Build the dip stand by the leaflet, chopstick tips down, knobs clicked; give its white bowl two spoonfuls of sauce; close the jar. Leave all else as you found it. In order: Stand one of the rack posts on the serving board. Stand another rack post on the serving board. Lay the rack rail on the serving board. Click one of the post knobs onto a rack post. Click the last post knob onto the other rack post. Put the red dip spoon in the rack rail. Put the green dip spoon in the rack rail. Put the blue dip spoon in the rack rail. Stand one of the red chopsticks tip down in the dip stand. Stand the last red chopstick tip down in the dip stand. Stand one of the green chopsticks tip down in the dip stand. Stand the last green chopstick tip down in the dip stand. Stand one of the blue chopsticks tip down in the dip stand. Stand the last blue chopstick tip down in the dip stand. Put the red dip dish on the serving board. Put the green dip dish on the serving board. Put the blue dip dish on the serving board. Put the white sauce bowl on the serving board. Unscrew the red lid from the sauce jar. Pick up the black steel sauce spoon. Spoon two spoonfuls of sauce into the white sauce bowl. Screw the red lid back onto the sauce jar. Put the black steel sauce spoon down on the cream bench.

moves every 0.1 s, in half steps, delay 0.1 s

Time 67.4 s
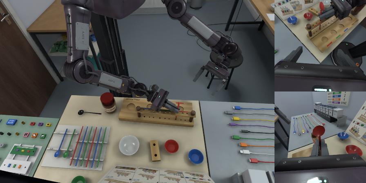C550 R541677364584527454452501412005e438604370 L576670393442571459442500582110e545599467

R499508503
hold
hold
R499498503500500500510
R499498503500500500508
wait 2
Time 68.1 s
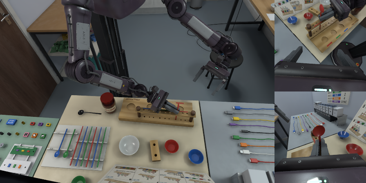C550 R541679364584527454452501412005e439605371 L576670393442571459442500582110e545599467

hold
hold
hold
hold
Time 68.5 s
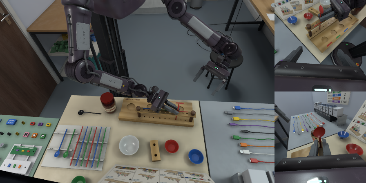C550 R541679364584527454452501412013e439605371 L576670393442571459442500582110e545599467

R482492512
R463484520
R442472514505504504500
R429462502513510508509
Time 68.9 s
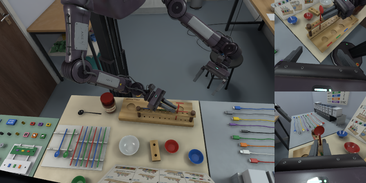C550 R536676366584528454451501413013e436604371 L576670393442571459442500582110e545599467

R419452487521514510500e443436454
R412450477525516512500
R409456472526518514500
R407470473529518514500
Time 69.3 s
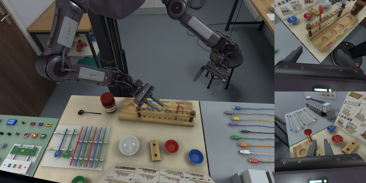C550 R517666362575543451442510420022e423590362 L575670393442571459442500582110e545599467

R406484474529518514500
R403496473529518514500
R403502473529518514500
R402506476527518516500
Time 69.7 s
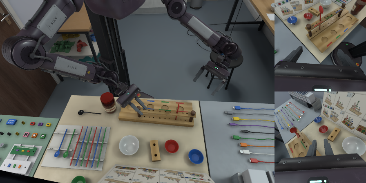C550 R496664356563562453429520432022e412569356 L576670393442571459442500582110e546599467

R402506476527518516500
R402504476530518516500
R404502478530518516500
R404502478529518514500
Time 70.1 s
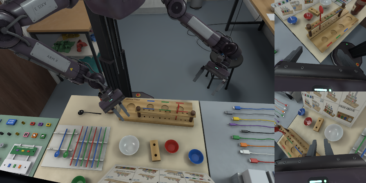C550 R474665350548578461418524447022e407548355 L576670393442571459442500582110e546599467

R404504478529518514500
R402504476530518516500
R402502476530518516500e492452517
R402500479530518516500
